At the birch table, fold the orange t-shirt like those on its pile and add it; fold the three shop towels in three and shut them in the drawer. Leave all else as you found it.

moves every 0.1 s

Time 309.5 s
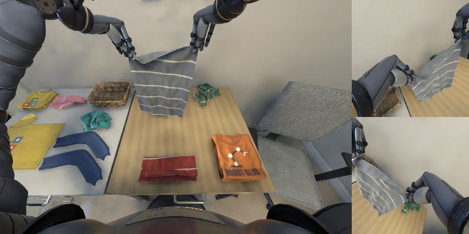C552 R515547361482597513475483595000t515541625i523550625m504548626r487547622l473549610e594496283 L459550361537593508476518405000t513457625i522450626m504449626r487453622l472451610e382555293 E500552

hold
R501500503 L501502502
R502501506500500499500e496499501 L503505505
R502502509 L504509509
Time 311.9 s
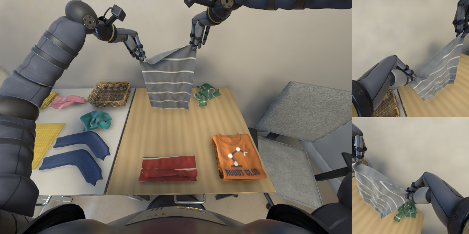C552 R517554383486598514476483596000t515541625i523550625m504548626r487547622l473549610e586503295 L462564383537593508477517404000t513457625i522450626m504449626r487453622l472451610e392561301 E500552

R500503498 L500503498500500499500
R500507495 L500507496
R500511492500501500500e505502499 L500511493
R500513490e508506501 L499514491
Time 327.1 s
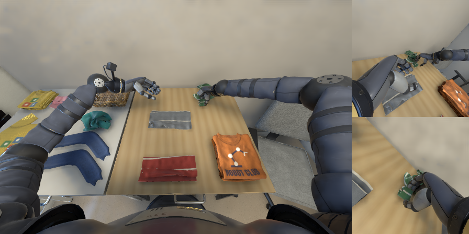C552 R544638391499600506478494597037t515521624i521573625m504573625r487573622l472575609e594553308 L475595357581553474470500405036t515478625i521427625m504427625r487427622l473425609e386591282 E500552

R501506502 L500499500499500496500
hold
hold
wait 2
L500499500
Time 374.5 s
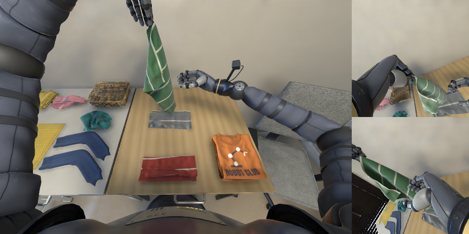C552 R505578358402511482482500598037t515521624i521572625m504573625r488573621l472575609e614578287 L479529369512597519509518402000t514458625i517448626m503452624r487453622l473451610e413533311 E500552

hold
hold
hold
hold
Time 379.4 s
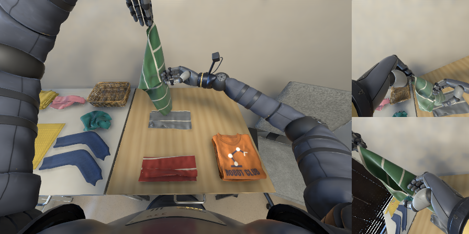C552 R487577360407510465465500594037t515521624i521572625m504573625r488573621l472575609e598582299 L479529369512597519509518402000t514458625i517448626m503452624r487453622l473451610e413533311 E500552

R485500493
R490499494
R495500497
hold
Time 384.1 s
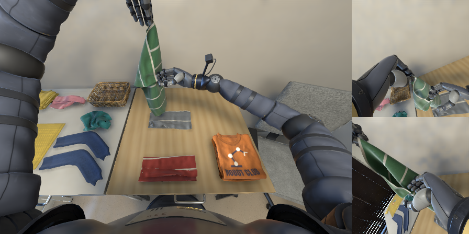C552 R482577358407510465465500594037t515521624i521572625m504573625r488573621l472575609e597581301 L479529369512597519509518402000t514458625i517448626m503452624r487453622l473451610e413533311 E500552

hold
hold
hold
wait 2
R499499499500502500500
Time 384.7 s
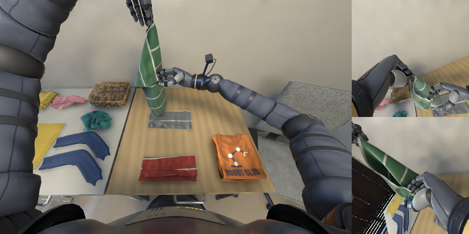C552 R483577358407510465465500594037t515521624i521572625m504573625r488573621l472575609e597581301 L479529369512597519509518402000t514458625i517448626m503452624r487453622l473451610e413533311 E500552

R497499498500505500500
R496499498500508500500
R495499498500510500500
R495499497501511500500
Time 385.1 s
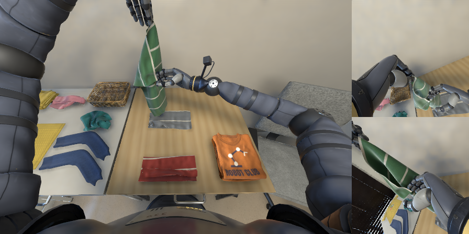C552 R481577358404510476476500597037t515521624i521572625m504573625r488573621l472575609e599574302 L479529369512597519509518402000t514458625i517448626m503452624r487453622l473451610e413533311 E500552

R495499497501511500500
R495499497500511500500
R495499498500511500500
R496500499500509499500
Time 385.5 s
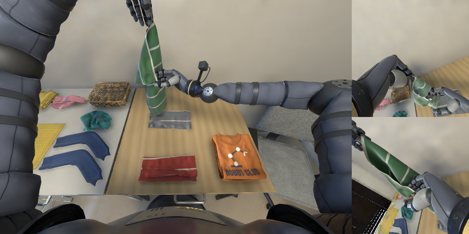C552 R478576357401510493493499600037t515521624i521572625m504573625r488573621l472575609e598553307 L479529369512597519509518402000t514458625i517448626m503452624r487453622l473451610e413533311 E500552

R498500499500506499500
R499500499500503500500
hold
hold
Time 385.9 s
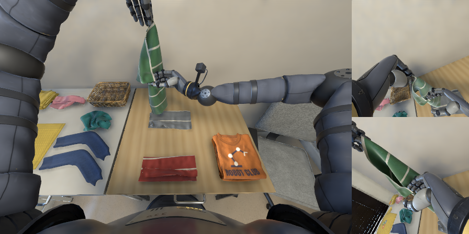C552 R478576357401510499499500600037t515521624i521572625m504573625r488573621l472575609e596548308 L479529369512597519509518402000t514458625i517448626m503452624r487453622l473451610e413533311 E500552

hold
hold
hold
hold
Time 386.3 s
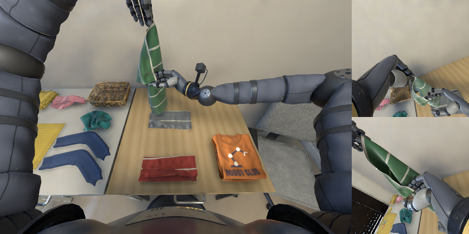C552 R478576357401510499499500600037t515521624i521572625m504573625r488573621l472575609e596548308 L479529369512597519509518402000t514458625i517448626m503452624r487453622l473451610e413533311 E500552

hold
hold
hold
hold
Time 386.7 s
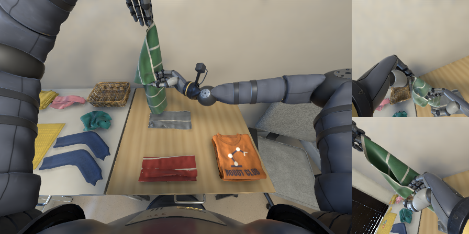C552 R478576357401510499499500600037t515521624i521572625m504573625r488573621l472575609e596548308 L479529369512597519509518402000t514458625i517448626m503452624r487453622l473451610e413533311 E500552

hold
hold
hold
hold
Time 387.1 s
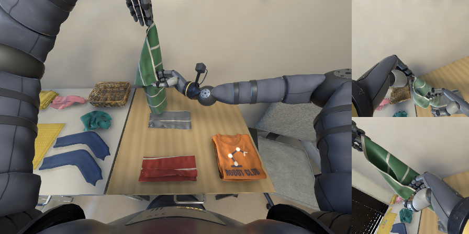C552 R478576357401510499499500600037t515521624i521572625m504573625r488573621l472575609e596548308 L479529369512597519509518402000t514458625i517448626m503452624r487453622l473451610e413533311 E500552

hold
hold
hold
hold
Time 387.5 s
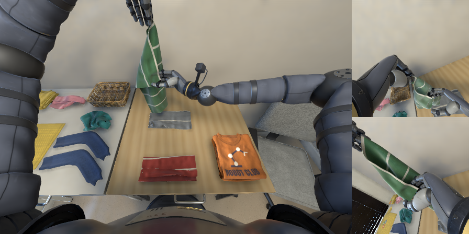C552 R478576357401510499499500600037t515521624i521572625m504573625r488573621l472575609e596548308 L479529369512597519509518402000t514458625i517448626m503452624r487453622l473451610e413533311 E500552

hold
hold
hold
hold
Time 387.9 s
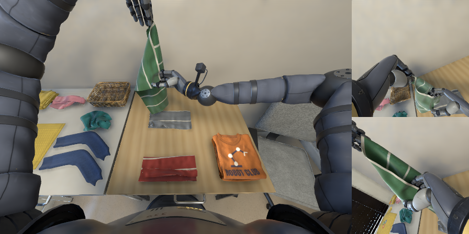C552 R478576357401510499499500600037t515521624i521572625m504573625r488573621l472575609e596548308 L479529369512597519509518402000t514458625i517448626m503452624r487453622l473451610e413533311 E500552

hold
hold
hold
hold
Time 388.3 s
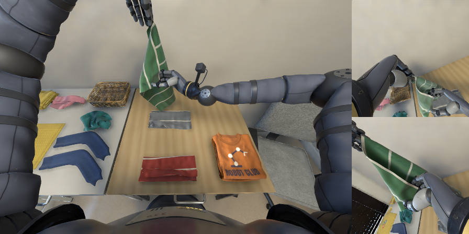C552 R478576357401510499499500600037t515521624i521572625m504573625r488573621l472575609e596548308 L479529369512597519509518402000t514458625i517448626m503452624r487453622l473451610e413533311 E500552

hold
hold
hold
hold
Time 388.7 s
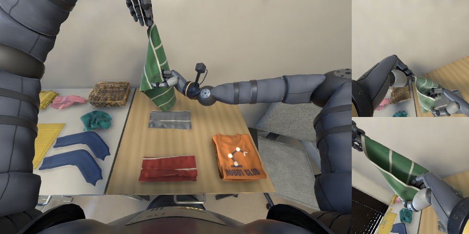C552 R478576357401510499499500600037t515521624i521572625m504573625r488573621l472575609e596548308 L479529369512597519509518402000t514458625i517448626m503452624r487453622l473451610e413533311 E500552

hold
hold
hold
hold
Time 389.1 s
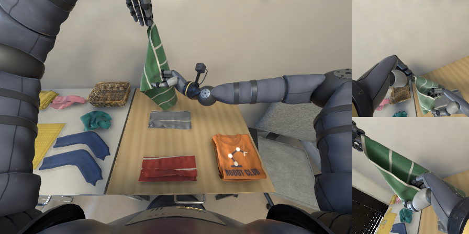C552 R478576357401510499499500600037t515521624i521572625m504573625r488573621l472575609e596548308 L479529369512597519509518402000t514458625i517448626m503452624r487453622l473451610e413533311 E500552

hold
hold
hold
hold
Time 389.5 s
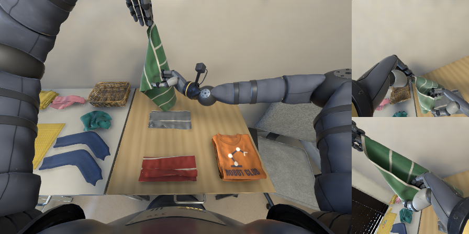C552 R478576357401510499499500600037t515521624i521572625m504573625r488573621l472575609e596548308 L479529369512597519509518402000t514458625i517448626m503452624r487453622l473451610e413533311 E500552

hold
hold
hold
hold
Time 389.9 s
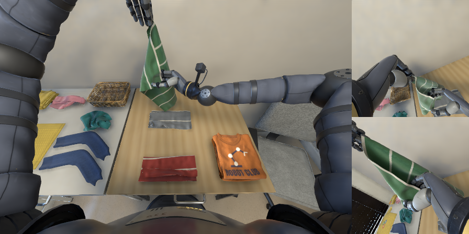C552 R478576357401510499499500600037t515521624i521572625m504573625r488573621l472575609e596548308 L479529369512597519509518402000t514458625i517448626m503452624r487453622l473451610e413533311 E500552

hold
hold
hold
hold
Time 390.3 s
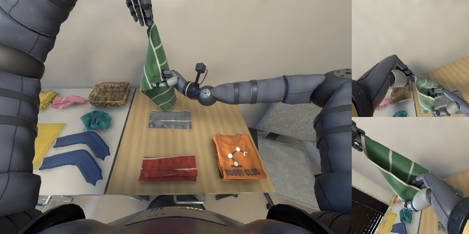C552 R478576357401510499499500600037t515521624i521572625m504573625r488573621l472575609e596548308 L479529369512597519509518402000t514458625i517448626m503452624r487453622l473451610e413533311 E500552

hold
hold
hold
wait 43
R501500500
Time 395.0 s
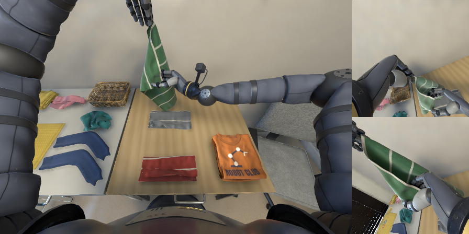C552 R478576357401510499499500600037t515521624i521572625m504573625r488573621l472575609e596548308 L479529369512597519509518402000t514458625i517448626m503452624r487453622l473451610e413533311 E500552

R502500500
R504500501500499500500
R505501501
R506501501499499500500
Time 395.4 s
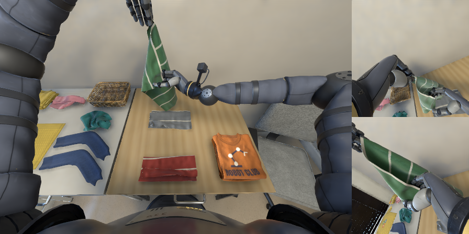C552 R479577358401511498498500600037t515521624i521572625m504573625r488573621l472575609e597550307 L479529369512597519509518402000t514458625i517448626m503452624r487453622l473451610e413533311 E500552

R505500500
R505500501500499500500
R505500501
R505500501500499500500
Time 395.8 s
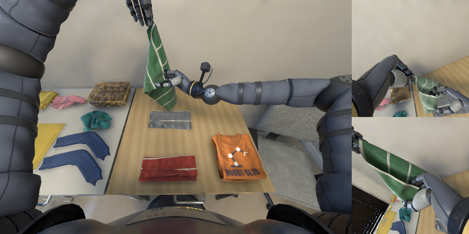C552 R482577358401511496496500600037t515521624i521572625m504573625r488573621l472575609e600551305 L479529369512597519509518402000t514458625i517448626m503452624r487453622l473451610e413533311 E500552

R503500500
hold
hold
hold
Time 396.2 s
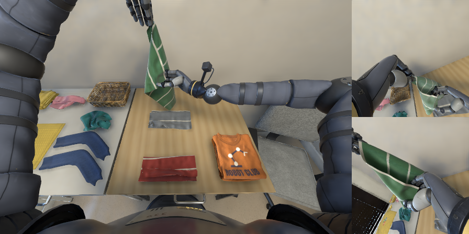C552 R482577358401510495495500600037t515521624i521572625m504573625r488573621l472575609e600552305 L479529369512597519509518402000t514458625i517448626m503452624r487453622l473451610e413533311 E500552

hold
hold
hold
hold
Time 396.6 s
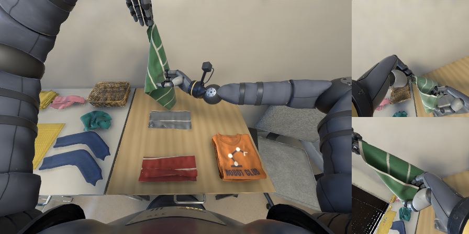C552 R482577358401510495495500600037t515521624i521572625m504573625r488573621l472575609e600552305 L479529369512597519509518402000t514458625i517448626m503452624r487453622l473451610e413533311 E500552

hold
hold
hold
hold
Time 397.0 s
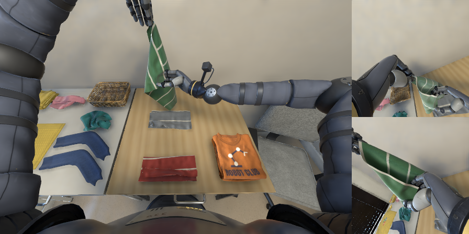C552 R482577358401510495495500600037t515521624i521572625m504573625r488573621l472575609e600552305 L479529369512597519509518402000t514458625i517448626m503452624r487453622l473451610e413533311 E500552

hold
hold
hold
hold
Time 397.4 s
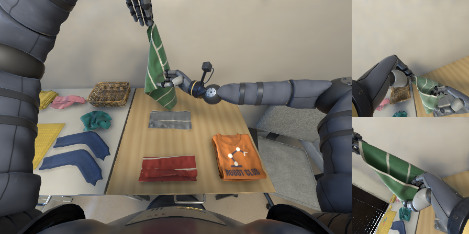C552 R482577358401510495495500600037t515521624i521572625m504573625r488573621l472575609e600552305 L479529369512597519509518402000t514458625i517448626m503452624r487453622l473451610e413533311 E500552

hold
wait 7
R500500499500498500500
R501500499500497500500
R502500499500495500500
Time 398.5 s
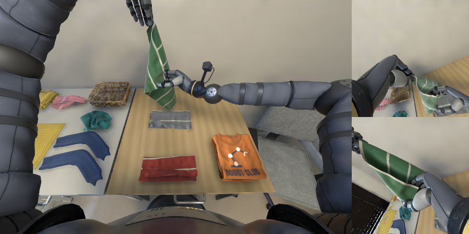C552 R483577358401511493493500600037t515521624i521572625m504573625r488573621l472575609e601554304 L479529369512597519509518402000t514458625i517448626m503452624r487453622l473451610e413533311 E500552

R502500499500494500500
R502500499500494500500
R502500498500494500500
R502500499500494500500
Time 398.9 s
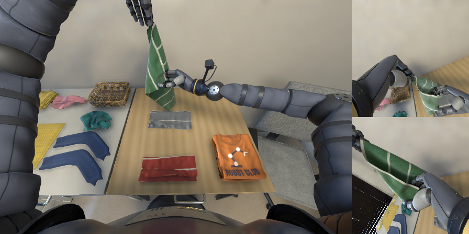C552 R483577357402511484484500599037t515521624i521572625m504573625r488573621l472575609e603564302 L479529369512597519509518402000t514458625i517448626m503452624r487453622l473451610e413533311 E500552

R502500499500494500500
R502501499501495500500
R502500500501497500500
hold
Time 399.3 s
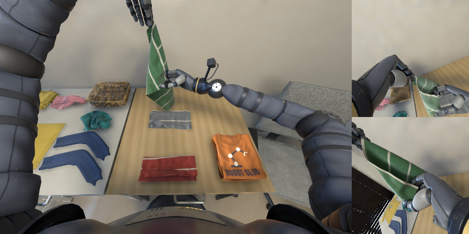C552 R484577356403511477476500597037t515521624i521572625m504573625r488573621l472575609e602576299 L479529369512597519509518402000t514458625i517448626m503452624r487453622l473451610e413533311 E500552

hold
R499500499
hold
hold
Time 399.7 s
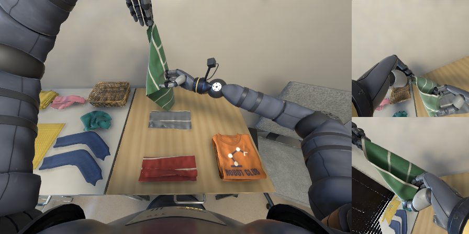C552 R484577356403511477476500597037t515521624i521572625m504573625r488573621l472575609e602576299 L479529369512597519509518402000t514458625i517448626m503452624r487453622l473451610e413533311 E500552

hold
hold
hold
hold
hold
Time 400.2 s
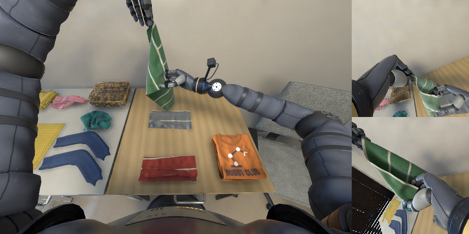C552 R484577356403511477476500597037t515521624i521572625m504573625r488573621l472575609e602576299 L479529369512597519509518402000t514458625i517448626m503452624r487453622l473451610e413533311 E500552

hold
hold
hold
hold
hold
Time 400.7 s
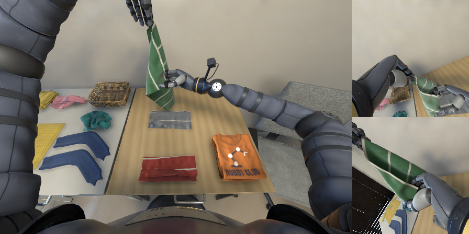C552 R484577356403511477476500597037t515521624i521572625m504573625r488573621l472575609e602576299 L479529369512597519509518402000t514458625i517448626m503452624r487453622l473451610e413533311 E500552

hold
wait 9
R501500501500497500500t500505500i500496500m500495500r500495500l500494500
R502500502500495500500
R503500502499492500500t500505500m500495500l500494500
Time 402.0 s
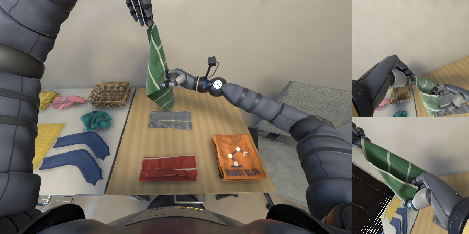C552 R485577357405511471471500596029t515525624i521569625m504569625r488568621l472570609e601580298 L479529369512597519509518402000t514458625i517448626m503452624r487453622l473451610e413533311 E500552

R503500503499490500500t500504500i500496500m500496500r500496500
R503500504500490500500t500503500m500497500
R504499504500489500500t500499500i500499500m501500500r500497500l500498500
R504499503500489501500t501508498i500497499m500498499r500496500l500496500
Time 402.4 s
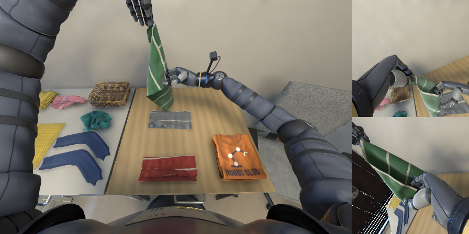C552 R487577358411511456455501590024t515527624i521566625m504566625r488565621l472567609e595586299 L479529369512597519509518402000t514458625i517448626m503452624r487453622l473451610e413533311 E500552

R503500503500489501500t500501500i500499500m500499500r500501500l500500501
R503500503500489500500t500506499i500498500m500498500r500497500l500497500
R503499503500490500500t501510497i500495499m500497499
R502499502500492500500t500498500i500500501m500501500r500501500l500501500
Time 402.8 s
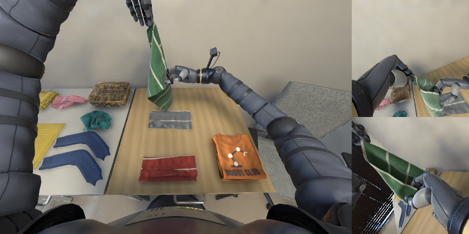C552 R489577358419510442442500581011t516537622i521562624m504563624r488562621l472564609e589587303 L479529369512597519509518402000t514458625i517448626m503452624r487453622l473451610e413533311 E500552

R502499501500494500500t499494502m500501501
Rm500502501l500503500
hold
R500500500
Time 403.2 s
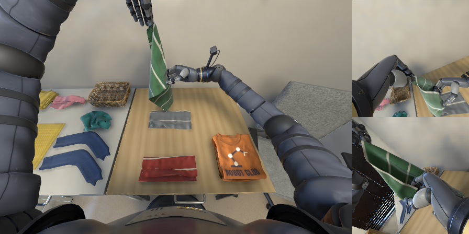C552 R489576358421510439439500579021t515528625i521565626m504565625r488565621l472567609e587586304 L479529369512597519509518402000t514458625i517448626m503452624r487453622l473451610e413533311 E500552

hold
hold
hold
hold
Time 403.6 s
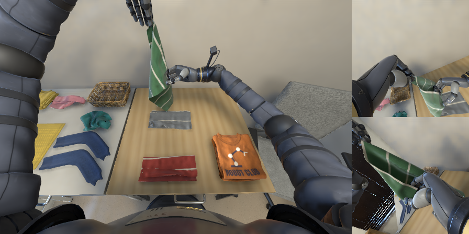C552 R489577359421510439439500579021t515528625i521565626m504565625r488565621l472567609e587586304 L479529369512597519509518402000t514458625i517448626m503452624r487453622l473451610e413533311 E500552

hold
hold
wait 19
R500500501
R501500502500502500500
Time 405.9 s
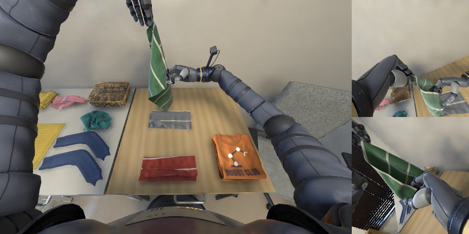C552 R489577359421510439439500579021t515528625i521565626m504565625r488565621l472567609e586586304 L479529369512597519509518402000t514458625i517448626m503452624r487453622l473451610e413533311 E500552

R502499503500503500500
R503499503501504500500
R503499503501505500500
R502500504500505500500
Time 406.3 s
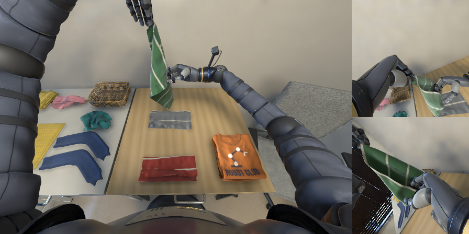C552 R490576361417510445445500583021t515528625i521565626m504565625r488565621l472567609e588587303 L479529369512597519509518402000t514458625i517448626m503452624r487453622l473451610e413533311 E500552

R501500503500503500500
R501500502500502499500
hold
hold
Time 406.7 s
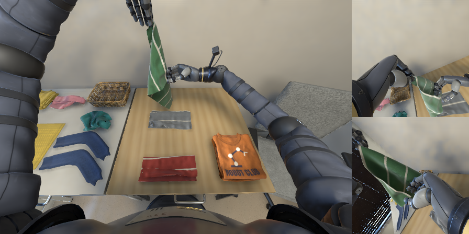C552 R490576362416511447447500585021t515528625i521565626m504565625r488565621l472567609e590586302 L479529369512597519509518402000t514458625i517448626m503452624r487453622l473451610e413533311 E500552

hold
hold
Rt500508500i500494500m500495500r500495500l500495500
hold
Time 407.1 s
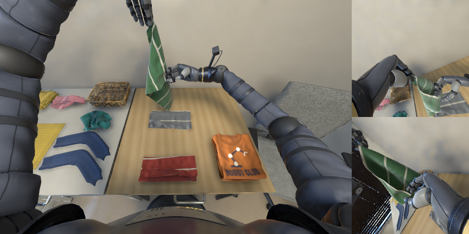C552 R490576362416511447447500585015t515532625i521562626m504563626r488562622l472565609e589586302 L479529369512597519509518402000t514458625i517448626m503452624r487453622l473451610e413533311 E500552

Rt500507500i500493500m500495500r500495500l500495500
Rt500507500i500493500m500495500r500495500l500495500
Rt500506500i500493500m500495500r500495500l500495500
Rt500506499i500493499m500494500r500495500l500495500
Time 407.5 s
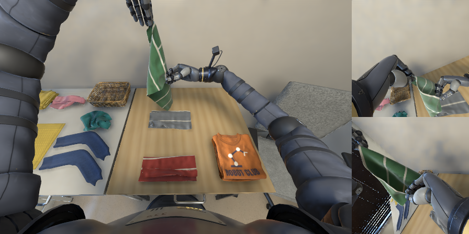C552 R490576362416511447447500585000t515540625i521554626m504556626r488556622l472558609e589586302 L479529369512597519509518402000t514458625i517448626m503452624r487453622l473451610e413533311 E500552

Rt500507499i500492498m500494499r500495500l500495500
Rm500494500r500495500l500495500
Rt500505499m500495500r500495500l500495500
Rt501502499i499497499m500495500r500495500l500495500
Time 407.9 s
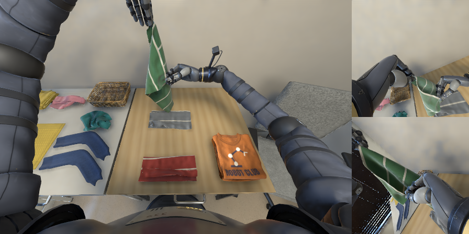C552 R490576362416511447447500585000t514540626i522551626m504550626r488550622l472552609e589586302 L479529369512597519509518402000t514458625i517448626m503452624r487453622l473451610e413533311 E500552

Rt502508497i499495498m500498498r500496500
Rt503517495i499491497m500497498
Rt503524491i499487495m501496497
Rt504524491m501495497
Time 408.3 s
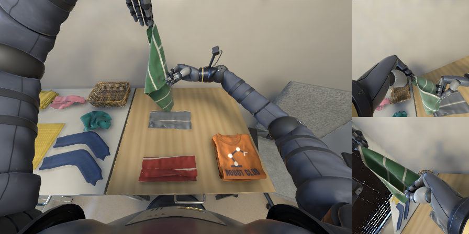C552 R490576362416511447447500585000t513543625i522548625m504551626r488547622l472549609e589586302 L479529369512597519509518402000t514458625i517448626m503452624r487453622l473451610e413533311 E500552

Rt504522491i498488495m501494497
hold
hold
hold
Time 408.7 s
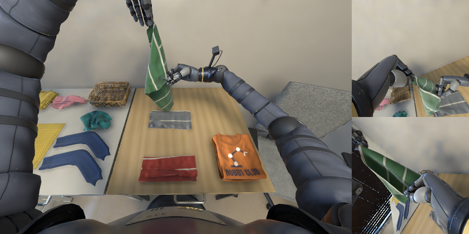C552 R490576362416511447447500585000t514544625i523548625m504551626r488547622l472549609e589586302 L479529369512597519509518402000t514458625i517448626m503452624r487453622l473451610e413533311 E500552

hold
hold
hold
hold
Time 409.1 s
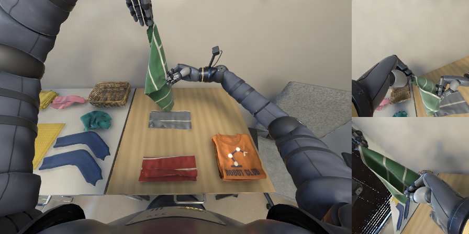C552 R490576362416511447447500585000t514544625i523548625m504551626r488547622l472549609e589586302 L479529369512597519509518402000t514458625i517448626m503452624r487453622l473451610e413533311 E500552

hold
hold
hold
hold
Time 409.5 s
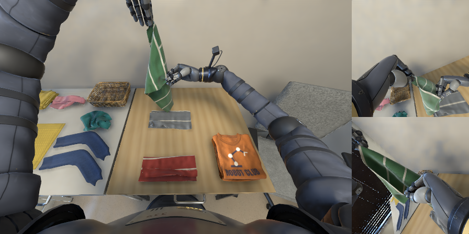C552 R490576362416511447447500585000t514544625i523548625m504551626r488547622l472549609e589586302 L479529369512597519509518402000t514458625i517448626m503452624r487453622l473451610e413533311 E500552

hold
hold
hold
hold
hold
